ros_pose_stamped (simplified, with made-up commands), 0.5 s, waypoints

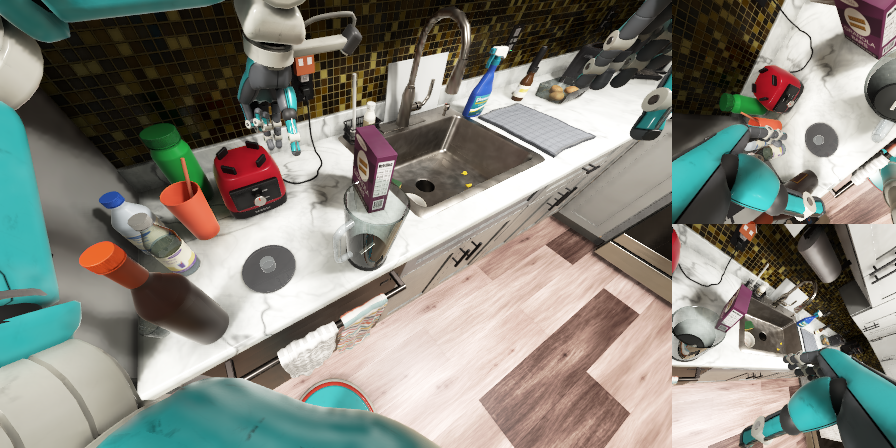R 300 -106 431, 0 0 -100, 100 0 0, 63, tips 10 -8 81, 14 69 82, 3 70 83, -8 70 80, -19 69 68. L 321 157 337, -33 -19 -93, -56 -75 35, 60, tips 10 4 82, 15 -66 83, 4 -66 83, -7 -26 44, -14 -26 39. Camera 100 22 491, 60 18 -78, 29 -96 0
right_pose: {position: {x: 0.3002, y: -0.1060, z: 0.4306}, orientation: {x: -0.707, y: -0.707, z: 0.001, w: 0.001}}
right_gripper: {position: 0.0634}
right_thumb: {thumb_x: 0.0098, thumb_y: -0.0076, thumb_z: 0.0813}
right_index: {index_x: 0.0139, index_y: 0.0694, index_z: 0.0821}
right_middle: {middle_x: 0.0026, middle_y: 0.0698, middle_z: 0.0827}
right_ring: {ring_x: -0.0083, ring_y: 0.0701, ring_z: 0.0803}
right_little: {little_x: -0.0186, little_y: 0.0686, little_z: 0.0676}
left_pose: {position: {x: 0.3206, y: 0.1572, z: 0.3369}, orientation: {x: 0.926, y: -0.325, z: -0.124, w: 0.148}}
left_gripper: {position: 0.0598}
left_thumb: {thumb_x: 0.0099, thumb_y: 0.0038, thumb_z: 0.0819}
left_index: {index_x: 0.0154, index_y: -0.0661, index_z: 0.0830}
left_middle: {middle_x: 0.0042, middle_y: -0.0657, middle_z: 0.0828}
left_ring: {ring_x: -0.0066, ring_y: -0.0263, ring_z: 0.0439}
left_little: {little_x: -0.0137, little_y: -0.0258, little_z: 0.0392}

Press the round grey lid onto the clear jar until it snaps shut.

right_pose: {position: {x: 0.3004, y: -0.1059, z: 0.4306}, orientation: {x: -0.707, y: -0.707, z: 0.001, w: 0.001}}
left_pose: {position: {x: 0.3165, y: 0.1605, z: 0.2580}, orientation: {x: 0.974, y: -0.157, z: -0.107, w: 0.127}}
left_thumb: {thumb_x: 0.0100, thumb_y: 0.0040, thumb_z: 0.0819}
left_index: {index_x: 0.0153, index_y: -0.0661, index_z: 0.0825}
left_middle: {middle_x: 0.0042, middle_y: -0.0657, middle_z: 0.0823}
left_ring: {ring_x: -0.0059, ring_y: -0.0264, ring_z: 0.0439}
left_little: {little_x: -0.0134, little_y: -0.0258, little_z: 0.0392}
